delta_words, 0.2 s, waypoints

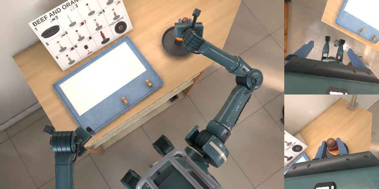R 189 1081 579, -1 67 74, 100 -1 2, 34. L -219 987 44, 0 100 0, 69 0 73, 110. Base. Camera 2153, 0 97 23, 100 0 0

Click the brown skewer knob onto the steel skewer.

R up 20 near 20 tipaway 0 open 26 L up 1 B501500500
